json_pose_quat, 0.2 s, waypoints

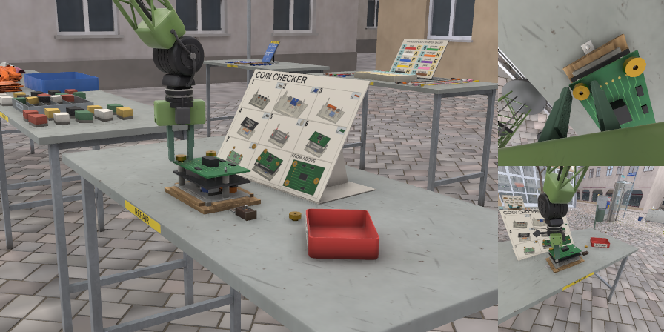R 828 154 930, 0 0 -100, 97 -24 0, 33. Base. Camera 264 -1069 1245, 51 83 -24, 85 -52 0
{"arm": {"position": [0.828, 0.154, 0.930], "rotation": [0.001, -0.788, -0.616, 0.000], "gripper": 0.033}, "base": [0.000, 0.000, 0.000]}

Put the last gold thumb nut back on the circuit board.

{"arm": {"position": [0.828, 0.154, 0.933], "rotation": [0.001, -0.769, -0.639, 0.000]}}
